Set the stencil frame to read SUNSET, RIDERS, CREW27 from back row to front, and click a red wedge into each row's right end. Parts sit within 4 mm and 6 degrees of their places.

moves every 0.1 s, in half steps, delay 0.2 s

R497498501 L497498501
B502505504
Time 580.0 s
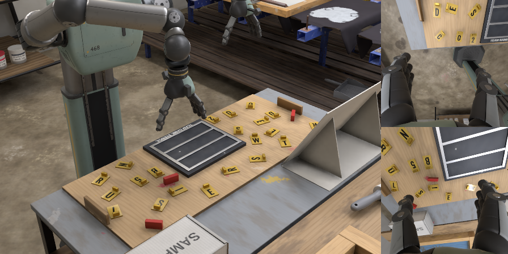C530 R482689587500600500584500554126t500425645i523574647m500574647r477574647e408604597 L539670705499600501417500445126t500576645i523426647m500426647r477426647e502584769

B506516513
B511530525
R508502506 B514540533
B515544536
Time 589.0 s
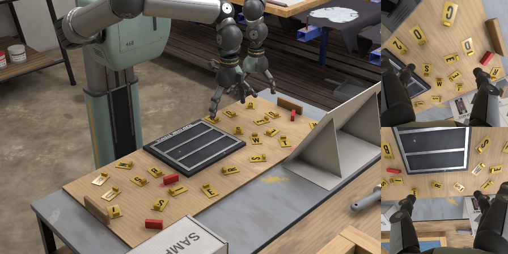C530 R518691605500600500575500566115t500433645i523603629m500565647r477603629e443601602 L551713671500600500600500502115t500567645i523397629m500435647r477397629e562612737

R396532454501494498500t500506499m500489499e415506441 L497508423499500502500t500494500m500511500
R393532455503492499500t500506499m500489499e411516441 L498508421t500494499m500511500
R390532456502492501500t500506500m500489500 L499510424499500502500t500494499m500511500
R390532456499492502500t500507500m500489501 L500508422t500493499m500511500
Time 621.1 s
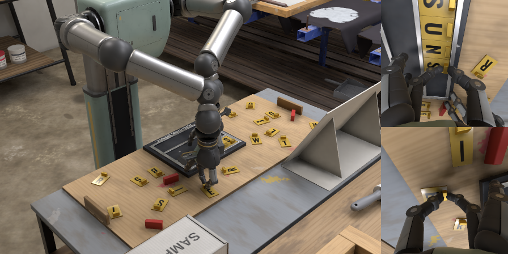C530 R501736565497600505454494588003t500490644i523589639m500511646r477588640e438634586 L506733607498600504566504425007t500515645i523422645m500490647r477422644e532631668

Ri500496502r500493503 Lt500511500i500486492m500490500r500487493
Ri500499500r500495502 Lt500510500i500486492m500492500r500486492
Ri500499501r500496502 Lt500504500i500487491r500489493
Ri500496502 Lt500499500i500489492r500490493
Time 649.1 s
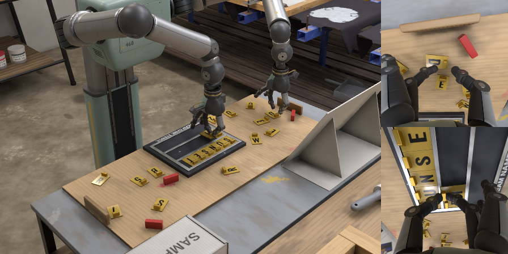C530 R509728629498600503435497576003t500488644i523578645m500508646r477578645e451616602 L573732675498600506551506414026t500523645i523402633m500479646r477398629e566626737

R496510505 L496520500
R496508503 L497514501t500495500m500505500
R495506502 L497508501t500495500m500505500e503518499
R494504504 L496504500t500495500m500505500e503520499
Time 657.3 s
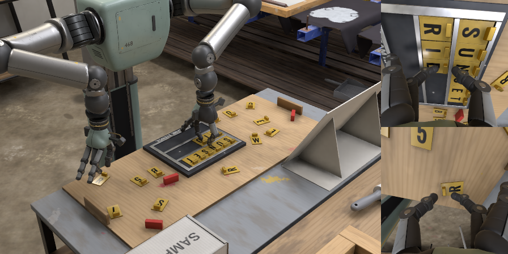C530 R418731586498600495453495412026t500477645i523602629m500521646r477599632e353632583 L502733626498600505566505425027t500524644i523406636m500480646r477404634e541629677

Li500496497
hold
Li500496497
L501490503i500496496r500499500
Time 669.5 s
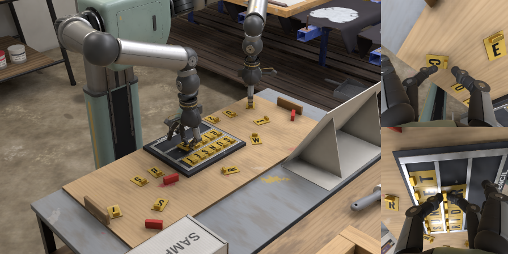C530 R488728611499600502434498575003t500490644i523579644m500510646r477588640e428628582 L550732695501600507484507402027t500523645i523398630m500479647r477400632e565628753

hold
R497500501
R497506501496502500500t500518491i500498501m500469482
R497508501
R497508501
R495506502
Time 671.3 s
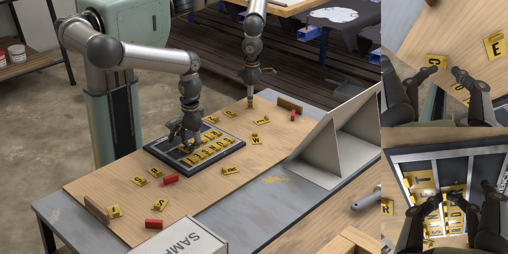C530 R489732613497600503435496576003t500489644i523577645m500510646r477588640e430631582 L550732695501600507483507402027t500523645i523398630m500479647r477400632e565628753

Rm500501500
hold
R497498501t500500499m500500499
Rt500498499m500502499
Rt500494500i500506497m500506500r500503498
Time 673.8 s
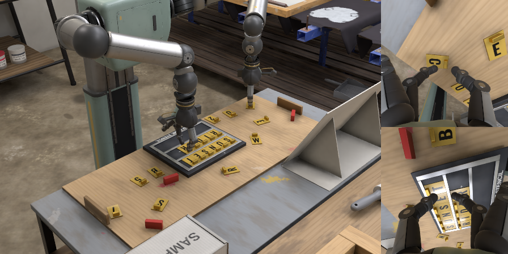C530 R483722597498600504455495589026t500477644i523602629m500521646r477602629e416623578 L550732695501600507483507402027t500523645i523398630m500479647r477400632e565628753

R456500388500550500500
R457498386500550500500
R455500385499550502500
R456504392497546501500
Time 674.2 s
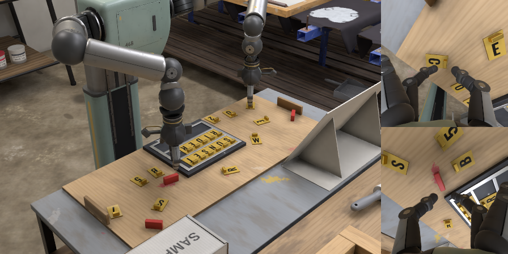C530 R474722571500600506492494599026t500477644i523602629m500521646r477602629e404625575 L550732695501600507483507402027t500523645i523398630m500479647r477400632e565628753

R460508399498544499500
R467516422498534499500
R476522444498524499500
R486524469500516500500
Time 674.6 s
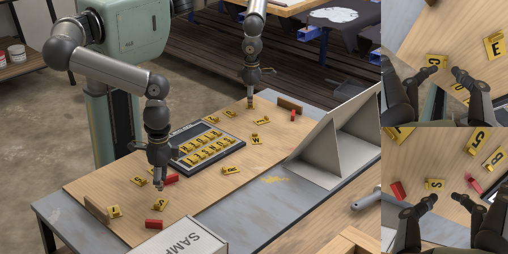C530 R465724548502600506526494596026t500477644i523602629m500521646r477602629e401629574 L550732695501600507483507402027t500523645i523398630m500479647r477400632e565628753

R495522487
R499520497e515508501
R499514502
R498506504498500499500
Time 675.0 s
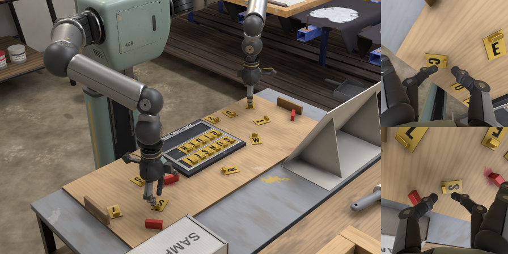C530 R463729541502600506535494593026t500477644i523602629m500521646r477602629e402632574 L550732695501600507483507402027t500523645i523398630m500479647r477400632e565628753

hold
hold
hold
hold
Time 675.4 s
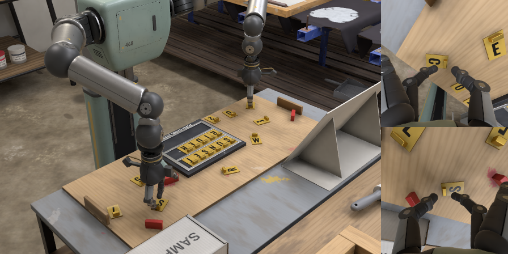C530 R463731542502600505535494593026t500477644i523602629m500521646r477602629e402633574 L550732695501600507483507402027t500523645i523398630m500479647r477400632e565628753

hold
hold
R499498502
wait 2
R499508502
R498518504500502500500t500504500m500496500
R496520503
R497514501
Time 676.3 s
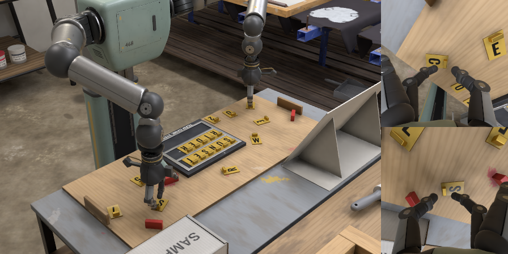C530 R463732542502600505535494593026t500477644i523602629m500521646r477602629e403634574 L550732695501600507483507402027t500523645i523398630m500479647r477400632e565628753

R499508502t500504500m500496500
R499504502t500504500m500496500
Rm500496500
Rt500504500m500496500
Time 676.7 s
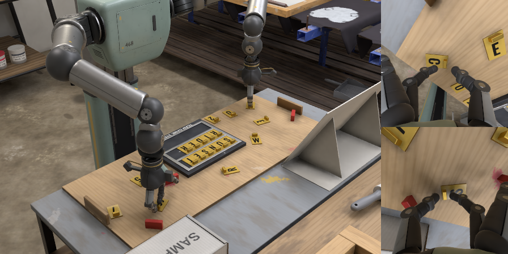C530 R463735542502600505536494593017t500482644i523602629m500517646r477602629e403635574 L550732695501600507483507402027t500523645i523398630m500479647r477400632e565628753

Rt500504500m500496500
Rm500496500
Rt500504500m500496500
Rt500504500m500496500
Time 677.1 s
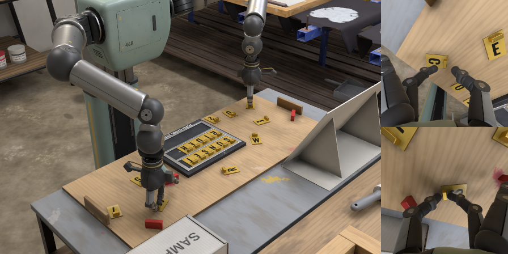C530 R463736542502600505536494593009t500486644i523602629m500512646r477602629e403635574 L550732695501600507483507402027t500523645i523398630m500479647r477400632e564628753

R497488501t500503499i500499500m500494498r500499501
R497474501t500510495i500497503m500482491r500495504
R499458502t500517491i500494505m500472483r500494505
R500448504t500518490i500494505m500471482r500494505
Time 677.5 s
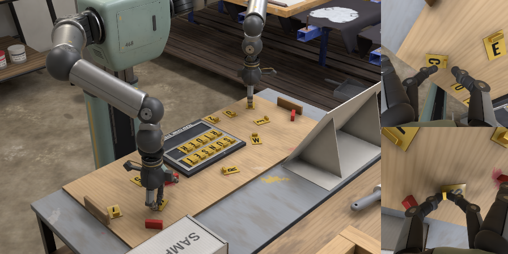C530 R463733542502600505536494593005t500488644i523601630m500510647r477601630e402634574 L550732695501600507483507402027t500523645i523398630m500479647r477400632e564628753

R503450517500494500500t500519491i500492506m500471483r500494505
R509458533500484500500t500518491i500494504r500494505
R516474559500472500500i500497502r500493505
R524488585500460500500r500493504e509480504
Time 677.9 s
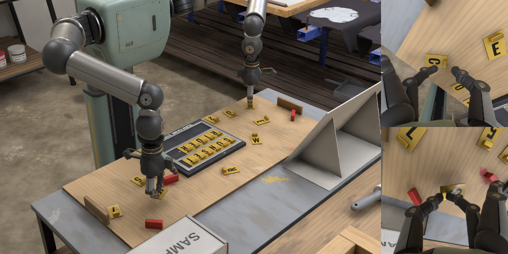C530 R464723545502600505531494595003t500489644i523589640m500509646r477594636e400629574 L550732695501600507483507402027t500523645i523398630m500479647r477400632e565628753

R529498605499450502500
R533498620498442499500i500502498r500495503
R535498626498440499500r500493504
R534498627500440500500
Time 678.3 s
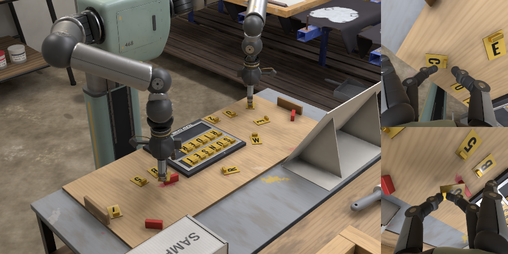C530 R471722567500600504495496600003t500489644i523586642m500509646r477587641e402625575 L550732695501600507483507402027t500523645i523398630m500479647r477400632e565627753

R534502623501442498500e554488513
R532506618501442498500
R526510602500450500500
R519516580500462500500
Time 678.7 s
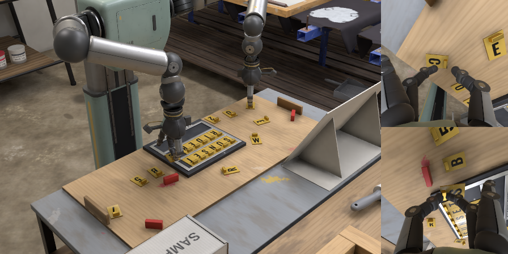C530 R478723594499600502451497587003t500489644i523584643m500509646r477581644e413622578 L550732695501600507483507402027t500523645i523398630m500479647r477400632e565627753

R513516551501476498500
R506516525501488498500
R497512510
R496508503
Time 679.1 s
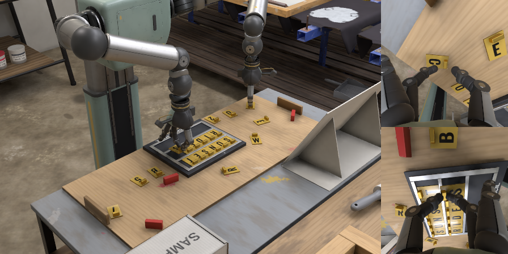C530 R482727606498600502435498576003t500489644i523584643m500509646r477581644e421624580 L550732695501600507483507402027t500523645i523398630m500479647r477400632e565627753

hold
R498500499
hold
hold
hold
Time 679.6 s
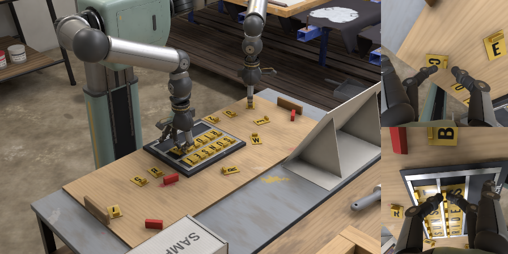C530 R482728606499600502435498576003t500489644i523584643m500509646r477581644e421625580 L550732695501600507483507402027t500523645i523398630m500479647r477400632e565627753

hold
hold
R496498500
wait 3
R497502501500500504500 L497510501t500497500m500504500r500497497
R497504501498500508500 L499520502t500495500m500505500
R499508502 L499520502m500505500e504518500
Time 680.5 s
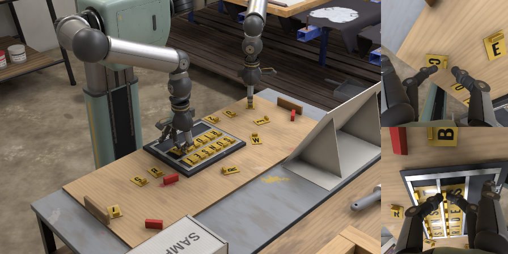C530 R481728606497600502435497576003t500489644i523584643m500509646r477581644e422625580 L550733695501600507483507402026t500523645i523398630m500479647r477400632e565628753

R499508502499500502500 L499516502498500499500t500495500m500505500r500497497e503520504
R495506502 L497510501t500495500m500505500
R494502504 Lm500505500
R496502505504500502500 L497500501t500496500m500505500
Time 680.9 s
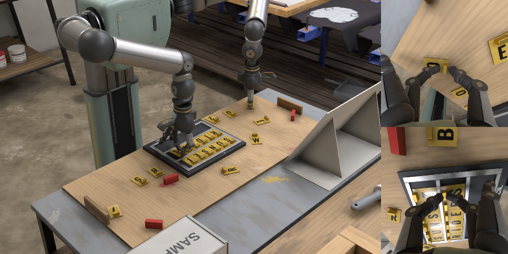C530 R481730606494600501435496576003t500489644i523584643m500509646r477581644e424626581 L550737695501600507483507402014t500517645i523398630m500485647r477401632e565631753

R500504504506500505500 Lt500496500m500505500
R501504503506500505500 Lt500496500m500505500
R501502503505500504500 Lt500499500m500502499
R499500502503500504500 Lt500493497i500501501m500513494r500498498
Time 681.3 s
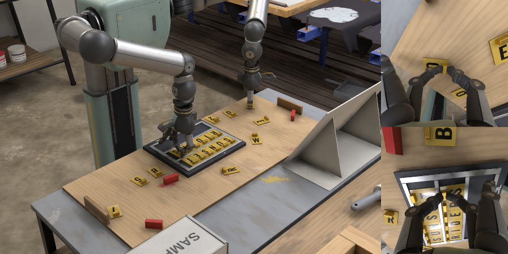C530 R482731607492600504435491575003t500489644i523584643m500509646r477581644e426627581 L550737695501600507483507402006t500514645i523398630m500490647r477401632e565631753

R497500501502500501500 Lt500485493i500504503m500524487r500501501
Lt500480490i500507506m500530482r500504503
Li500506505r500505504
Rt500513494i500504497m500477488r500499500 L496494500t500480490i500506505m500529482r500506504
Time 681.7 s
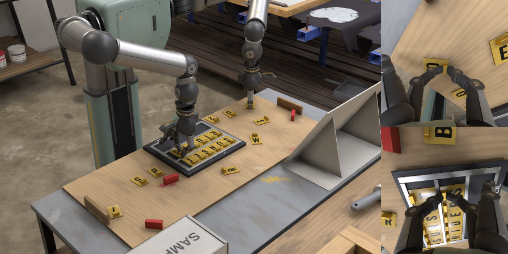C530 R482732607490599506435489575003t500489644i523584643m500509646r477581644e426627581 L550737695501600507483507402003t500512644i523401633m500492646r477403634e565631753

Rt500505498i500501499m500492497 L496486500i500506505r500506504
Rt500499500i500501500m500501500r500501500 L497474501i500506504r500505503
R497500501r500501500 L497458501r500506504
L495448497500498500500i500504502r500506504
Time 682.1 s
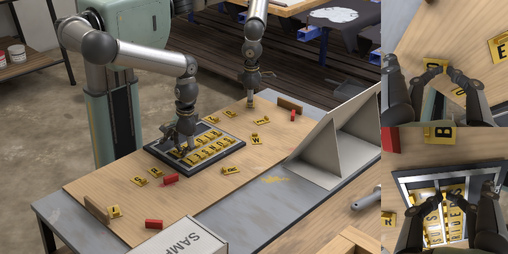C530 R482732607490599506435489575005t500488644i523581645m500510646r477580644e426627581 L550735696501600507483507402003t500512644i523409638m500492646r477410639e565631754

Rt500500499m500500499 L486450489500494500500i500505503r500506503
R497496501t500497500i500504498m500504500r500504498 L475458479500488500500i500506503r500502501
R497490501t500492500i500508495m500509500r500510494 L457476459500478500500i500506503r500501500
R497482501t500489500i500509494m500510500r500512493 L437490441500466500500r500503501e507478412
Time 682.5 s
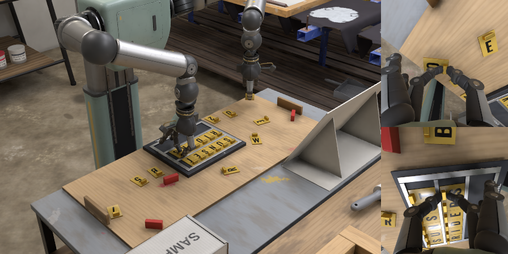C530 R482732607490599506435489575008t500486644i523585643m500512646r477581644e426627581 L547725693501600506488506401003t500512644i523414642m500492646r477417643e564627754

R499472497t500492500i500512491m500507500r500511493 L421496424500458500500i500504502e502476385
R503466495500496500500t500496501i500509493r500510493e501474507 L412498415498454499500i500504502r500504502e496482376
R513466491500484500500i500505496 L408498411498450499500e487492371
R528470483499470497500i500504497r500504496 L410498414497450501500e477498378
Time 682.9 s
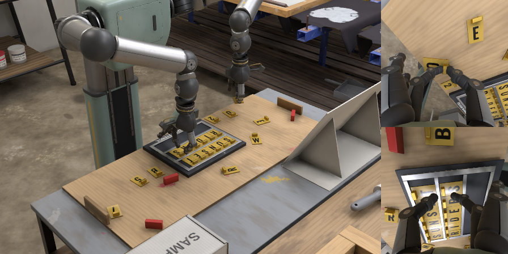C530 R482726606490599506434489574026t500477644i523596635m500521646r477595636e426623582 L532724677500600506518506402003t500512644i523420644m500492646r477420644e564622731

R549482472499452497500i500506494r500504497 L410502414497452501500e471504381
R567492461500436496500i500504497 L414506421498454499500e464510387
R578498453502424496500i500504496 L427510431498458499500e464514405
R580500450502420496500r500504496 L444514446497468501500e470516432
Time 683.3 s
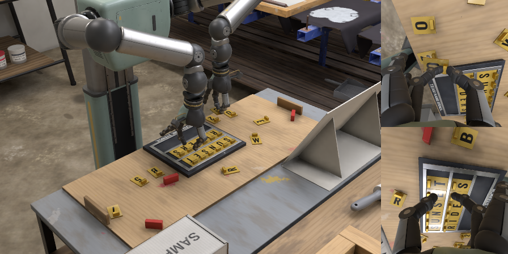C530 R493722600491600502412491547027t500477645i523600631m500521646r477598634e434619587 L513725658499600505552504415003t500512644i523421645m500492646r477421645e558622704

R580504454501420494500r500504496 L461516466497480501500
R573508460501426494500 L480516486500490500500
R558514468502442496500 L493510497500496500500
R540522477502460496500e537538520 L497508501
